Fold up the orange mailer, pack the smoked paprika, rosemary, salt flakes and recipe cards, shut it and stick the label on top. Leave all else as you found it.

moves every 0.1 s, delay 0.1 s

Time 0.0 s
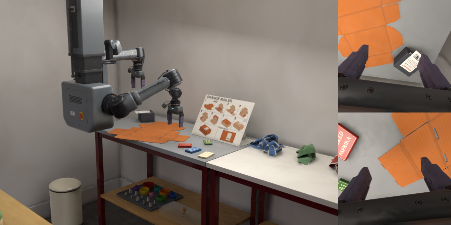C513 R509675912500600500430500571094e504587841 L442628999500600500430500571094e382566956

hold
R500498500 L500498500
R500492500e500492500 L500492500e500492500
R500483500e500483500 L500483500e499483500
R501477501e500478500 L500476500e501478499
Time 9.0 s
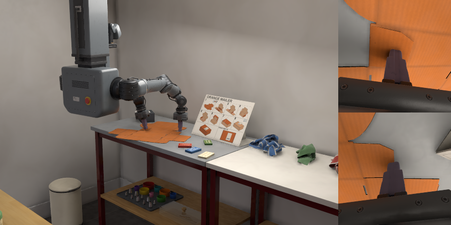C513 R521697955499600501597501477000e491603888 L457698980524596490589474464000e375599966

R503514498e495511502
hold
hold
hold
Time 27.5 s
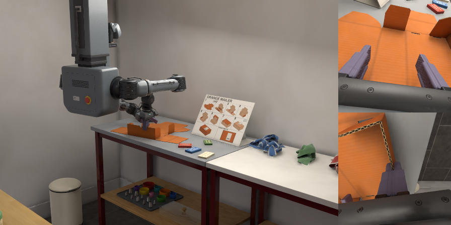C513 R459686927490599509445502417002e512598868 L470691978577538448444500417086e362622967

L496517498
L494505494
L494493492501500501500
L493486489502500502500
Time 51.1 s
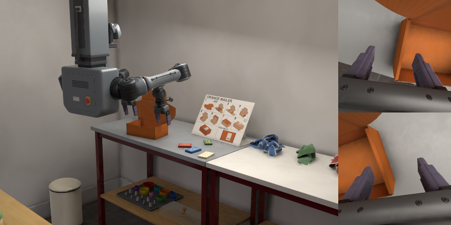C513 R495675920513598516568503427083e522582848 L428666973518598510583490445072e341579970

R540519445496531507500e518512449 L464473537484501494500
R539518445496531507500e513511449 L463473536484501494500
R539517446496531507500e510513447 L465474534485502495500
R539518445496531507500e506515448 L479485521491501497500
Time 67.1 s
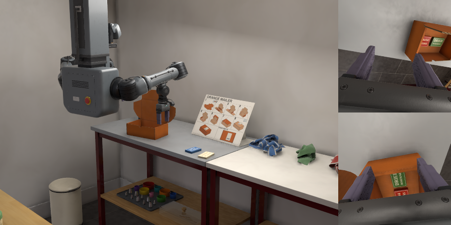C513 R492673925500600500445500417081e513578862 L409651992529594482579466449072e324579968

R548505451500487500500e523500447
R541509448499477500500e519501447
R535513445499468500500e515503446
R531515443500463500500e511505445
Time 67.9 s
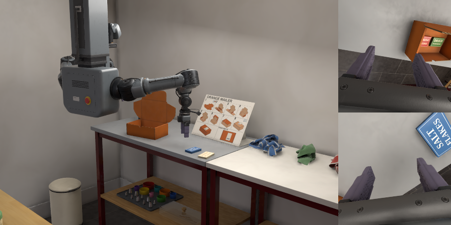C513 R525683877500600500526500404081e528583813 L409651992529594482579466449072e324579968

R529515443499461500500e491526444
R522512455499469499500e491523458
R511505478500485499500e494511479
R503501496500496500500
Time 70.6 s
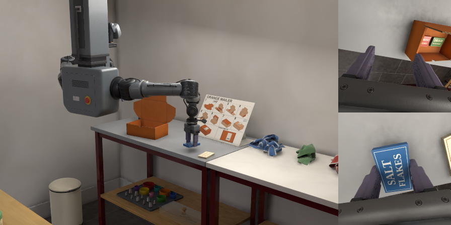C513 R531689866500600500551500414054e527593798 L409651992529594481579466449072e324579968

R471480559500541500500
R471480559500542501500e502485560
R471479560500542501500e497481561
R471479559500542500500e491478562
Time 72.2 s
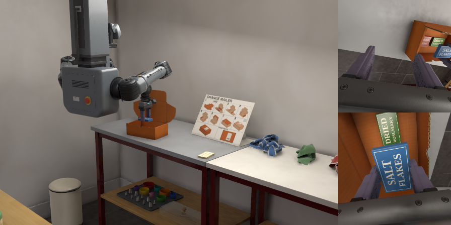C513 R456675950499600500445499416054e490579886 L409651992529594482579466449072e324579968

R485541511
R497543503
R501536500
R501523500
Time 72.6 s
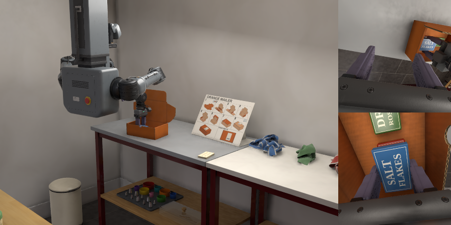C513 R449693955499600500445499416054e480592894 L409651992529594482579466449072e324579968

R501510499
hold
R501500500
hold
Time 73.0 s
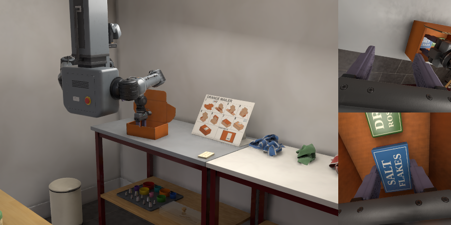C513 R450695954499600500445500416054e480594894 L409651992529594482579466449072e324579968

R500500500500500500532
hold
hold
hold
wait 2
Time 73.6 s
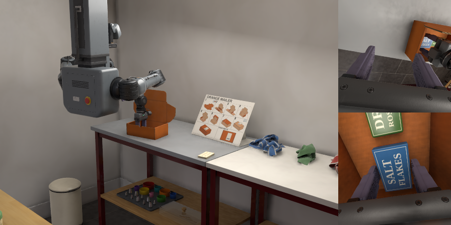C513 R450695954499600500445500416068e480594894 L409651992529594482579466449072e324579968

hold
hold
R501483499
R502453499
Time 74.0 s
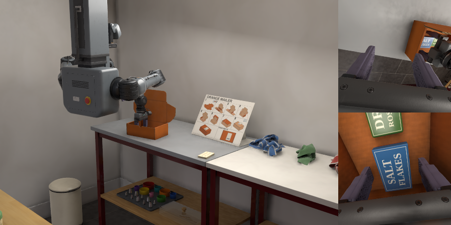C513 R450695954499600500445500416086e480594894 L409651992529594482579466449072e324579968

R512443493
R527457480
R544477468
R555491460499500500500
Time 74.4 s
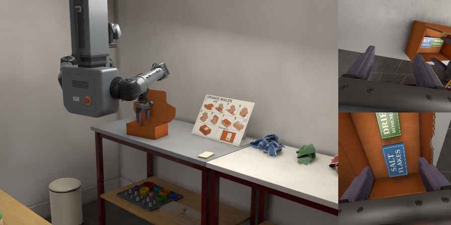C513 R458675948499600501445500416086e493580884 L409651992529594482579466449072e324579968

R561498455e548492454
R562500454e544492450
R562500455e539495448
R562501454e534498446
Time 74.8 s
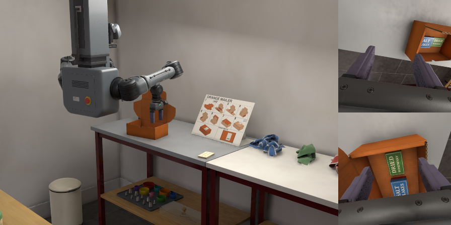C513 R485673929499600500445500416086e513577862 L409651992529594482579466449072e324579968

R559503451499495500500e528499446
R554505446500487499500e524499442
R547507442500477499500e520501440
R542510438500469500500e515503438
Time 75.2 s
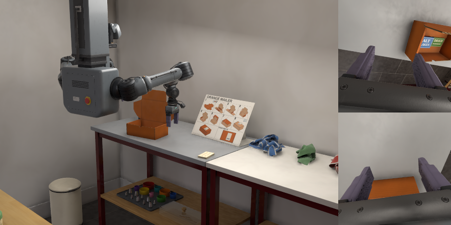C513 R510675907500600500457500410086e524577837 L409651992529594482579466449072e324579968

R539512436500464500500e511510435
R538513434499463500500e507518434
R538513433499462499500
R538512434500462499500e495524434
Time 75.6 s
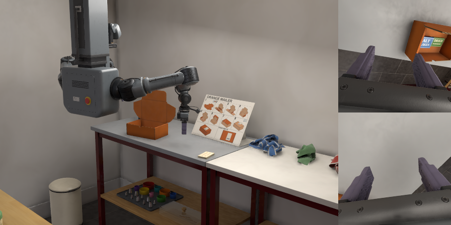C513 R527680879499600500510500400086e528584807 L409651992529594482579466449072e324579968

R538512435500463500500e490528437 Le501497500
R538513435500462500500e486531443
R539513435500462499500e483528449
R539513433499462499500
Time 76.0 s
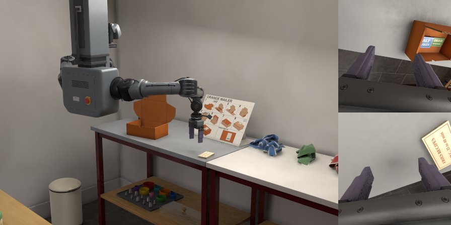C513 R544685850499600501562501422086e522596781 L409651992529594482579466449072e324578968

R530509449499471499500
R514504476500486500500
hold
hold
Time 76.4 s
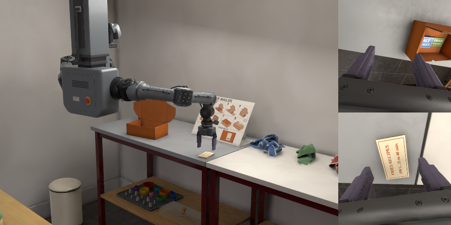C513 R554689833499600500584501446086e518601773 L409651992529594481579466449072e324578968

hold
hold
R499511500500502499500
R499523499500503499500
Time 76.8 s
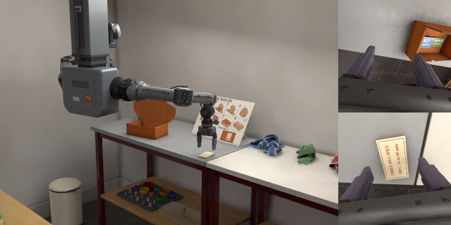C513 R554689833499600500584501446086e518601774 L409651992529594482579466449072e324578968

R498527499
R500524500
R500515500500500500500
hold
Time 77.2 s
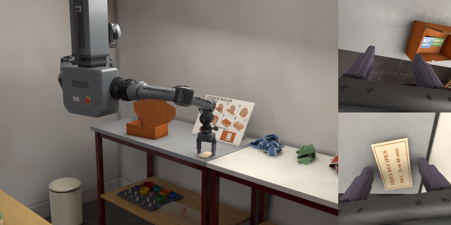C513 R554700833500600500583500444086e519601776 L409651992529594482579466449072e324578968

hold
hold
R500500500500500500460
R500500500500500500460
R500500500500500500460
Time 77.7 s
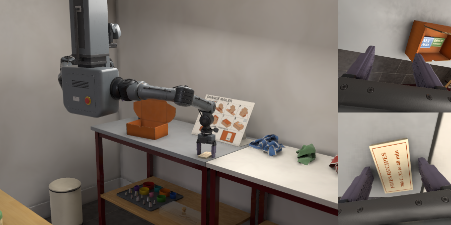C513 R554700833500600500583500444086e519601776 L409651992529594482579466449072e324578968

hold
R500500500500500500460
R500500500500500500460
R500500500500500500490
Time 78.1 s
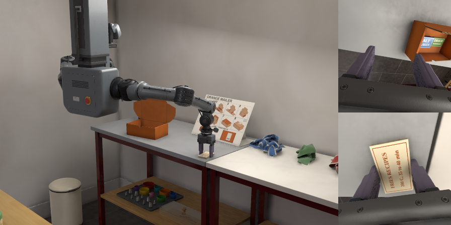C513 R554700833500600500583500444057e519601776 L409651992529594482579466449072e324578968

R500500500500500500490
R499492503500501500490
R496477508500504500500
R488471523500512500500
R476477543500524500500
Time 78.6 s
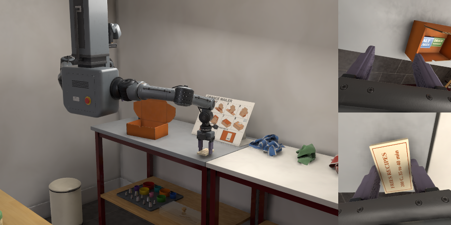C513 R552694835500600500580500440057e519600775 L409651992529594481579466449072e324578968

R468483557500532501500
R466485562500535501500
R466485562500535500500
R465484563500535500500e513482556
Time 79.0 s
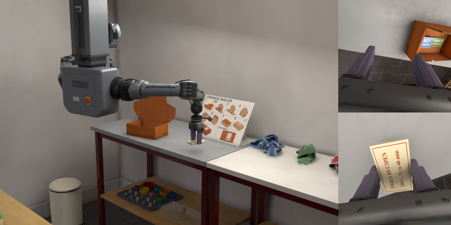C513 R537685863500600500538500407057e527593795 L409651992529594482579466449072e324578968

R465485562500536501500
R466485562500536501500
R465485562500535500500e499485563
R465485562501535500500e492478564
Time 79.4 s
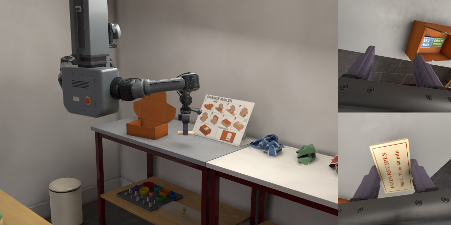C513 R523680887499600499491499400057e529588815 L409651992529594482579466449072e324578968

R464486560501533500500e487481562
R460488558500528500500e483486560
R454491554500520501500e478487558
R448496548e475492554
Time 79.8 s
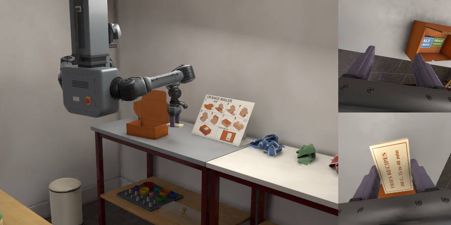C513 R503674916499600499446499416057e521579849 L409651992529594482579466449072e324578968

R445499544500502500500e472498552
R443500544e468502551
R447504541e467505546
R455513533e470511538
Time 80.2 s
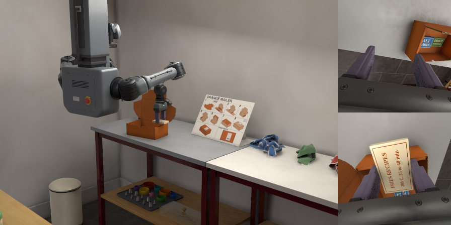C513 R481674933500600499445499417057e510579867 L409651992529594482579466449072e324578968

R470526522501500500500e478518528
R486541511e488525517
R496545503
R500538499
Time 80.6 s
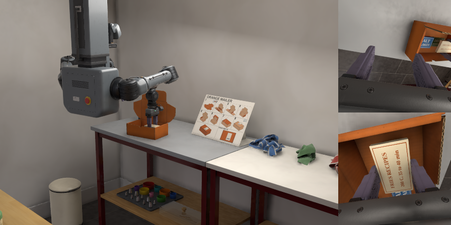C513 R470690941500600499445499417057e500589881 L409651992529594481579466449072e324579968

R501523500
R501510500
hold
hold
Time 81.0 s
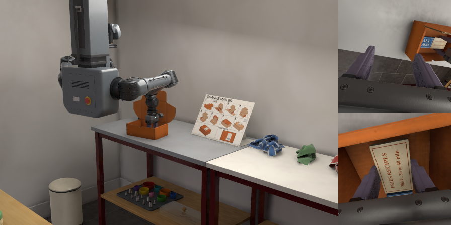C513 R470696941500600500445500417057e499593882 L409651992529594482579466449072e324579968

hold
R500499500500500500515
hold
R500500500
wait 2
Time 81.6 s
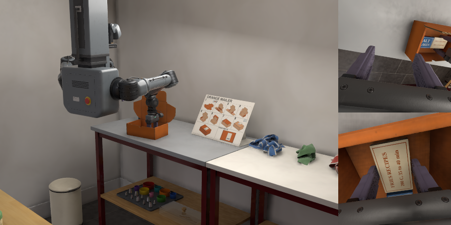C513 R470696941500600500445500417069e499593882 L409651992529594482579466449072e324579968

hold
R500485500
R500458500
R504443498500495500500e505463489
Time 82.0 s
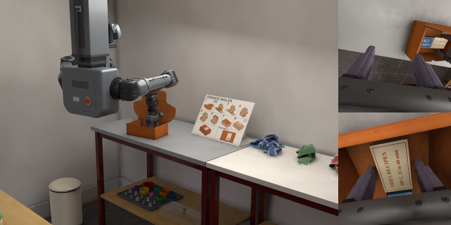C513 R470691941500600500445500417072e500589880 L408651992529594482579466449072e324579968

R507447493500484500500
R512458486499471500500
R517469480499457500500
R521475478500449500500e511471474 L505499499502508500500
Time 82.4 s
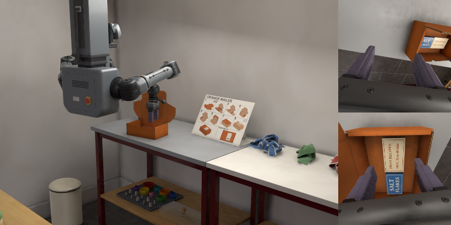C513 R474670937500600500475500403072e504574872 L409651992529594482579466449072e324578968

R521477478500447500500e509472474 L515496496505521501500
R522477482500446500500e506475476 L522494495507529501500
R522477488501446500500e503477479 L524494495508531501500
R521478496501446500500e499478483 L523496494509532501500
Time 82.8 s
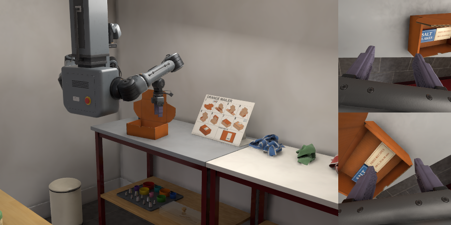C513 R484659928499600500553500415072e508562861 L415649990522596481558471424072e337573968

R521477503502446500500e496480488 L523494495509532500500
R521477508502447501500e493481492 L523495495508532501500
R521478510502447501500e490482496 L523494495508532501500
R521481514503446501500e487484502 L524494495508532501500
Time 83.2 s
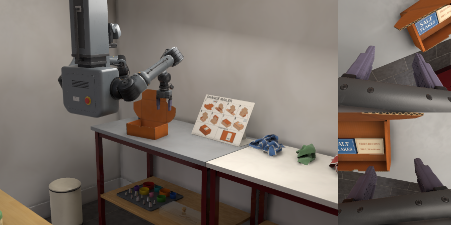C513 R492651929498600502595503470072e506556858 L424647988513598484520482404072e349568966

R519485518503446500500 L523495496508531501500
R518490523503447499500e485497517 L524494496509531500500
R516496527502448498500e486506523 L523494496508531500500
R512500523502458498500e490510522 L518496497506524501500
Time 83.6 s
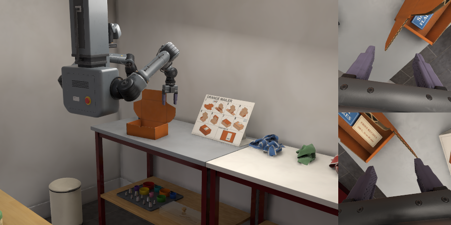C513 R500644937495600503587503549072e500551861 L435645986506600492473494404072e363562962

R506501512501479499500 L509498499503512500500
R501501503
L500500500
R500500500500500500500
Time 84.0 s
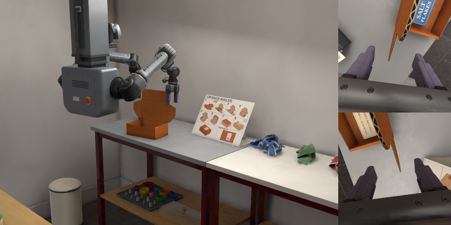C513 R504644943495600503562501578072e496554867 L440644986504600497452499412072e368560959

hold
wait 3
L500499499
hold
hold
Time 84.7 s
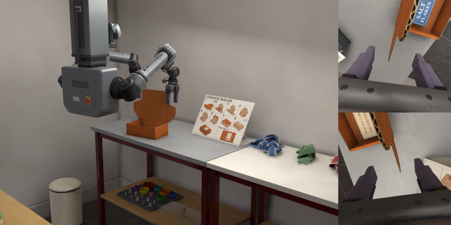C513 R504644943495600503562501578072e496554867 L440644985505600497452499412072e368560959

hold
R499513500500500500460e508511501 L499513501500500500460
R499525501500499500460e514522503 L499525501500500500460
R500527500500498500460e514525504 L499527500501502500460
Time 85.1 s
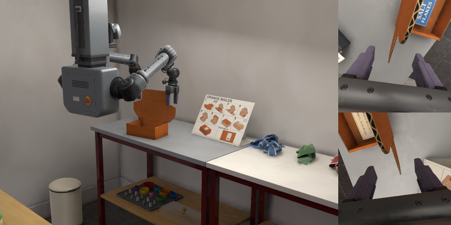C513 R503648943495600503562501578072e498555867 L439647986504600497452499412072e368561959

R500520500500497500500e510518502 L500520500501503500500
R500511500e505510501 L500511500500502500460
R500504500500499500460 L500503500500501500460
R500500501501500500460 L500500501500500500468
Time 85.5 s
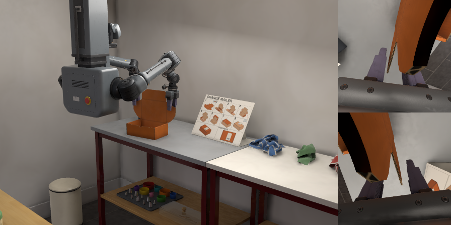C513 R503655943495600502560501580037e502563869 L439655986504600497449500414032e369565961

R500499500500500500468
hold
hold
hold
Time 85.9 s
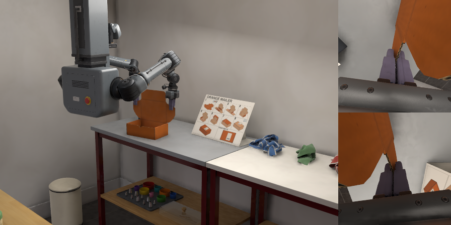C513 R503655943495600502560501580006e502564869 L439655986504600497449500414006e369565961

hold
R495500495500514500500 L497500494500486500500
R491500491500530500500 L495500487500470500500
R486500490500540500500 L496500483500460500500
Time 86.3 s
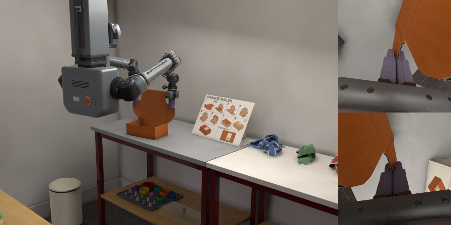C513 R502655941496600504576500566006e505564866 L438655983505600498469500405006e366566963

R484500491500545500500 L499500482500455500500
R481500494500548501500 L502500481500453500500e498503502
R480500498500548501500 L505500480500452500500e504496497
R480500502500548501500e494498507 L509500482499452500500e510496496
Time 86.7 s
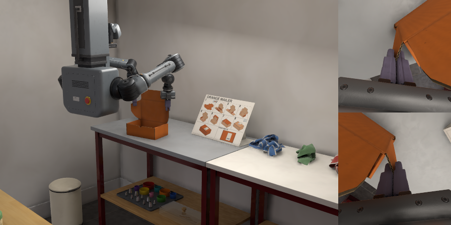C513 R495655938500600505600500501006e508568864 L438655976505600503539501408006e364567964

R480500504500548500500e491496510 L512500483499452499500e513496494
R481501505502545499500e493499508 L512501484502455497500e511499496
R482503503506540498500e496497502 L510503484505461495500e506498497
R485508495514524493500e506496490 L502508483511476490500e493493499
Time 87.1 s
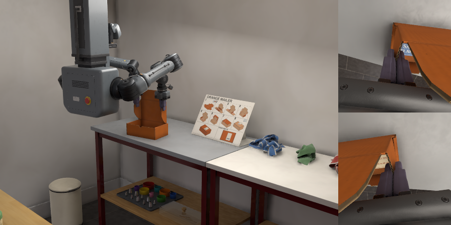C513 R488655940505600507582500443006e506567867 L442655970505600507584500446006e367566962

R486513487520508488500e514499481 L493513482519492486500e484493502
R486518482523501485500e513502484 L488518480523499484500
R487521482524500484500e505506497 L488522481523500484500
R489524484524498483500e497511512 L489525484524502485500
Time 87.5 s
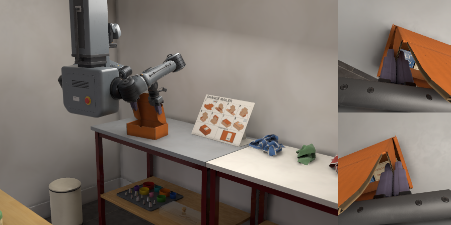C513 R482662933528588539574506433006e510567861 L438661962526587541590493458006e364564962

R491525486522496483500e487516527 L489526487525504486500
R493524488517495484500 L491525490522506490500
R496521490512493486500 L493522493517507495500e554515478
R498516493507493488500 L495517496513507499500e549507473
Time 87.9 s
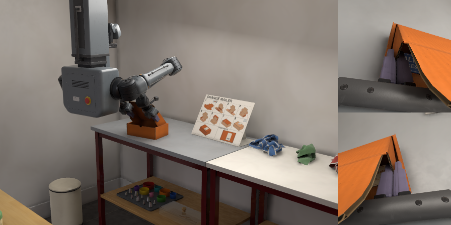C513 R479671928541567561579506440005e505572871 L435670958541567562586494450006e378570960

R500511495503494490500e476507525 L496512498510506501500e540503473
R500505498501496494500 L497507499506503502500
L499503500
R500500500
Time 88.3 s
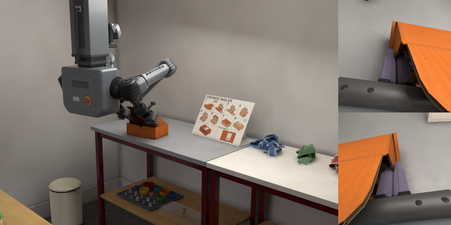C513 R479675927544559568584499446005e497576880 L433674957545559567583501444006e394571950

hold
R499500500500500500521 L500501500500500500520
hold
hold
hold
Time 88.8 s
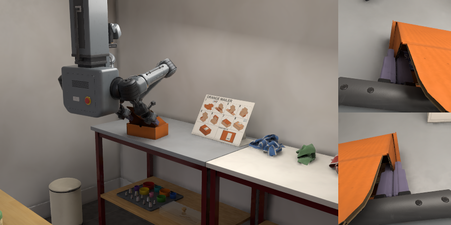C513 R479675927544559568584499446005e496576880 L433674957545559567583501444006e394572950

hold
hold
R500499498498500500500 L499499499499500501500
R495492490492500504500 L493493492494500505500
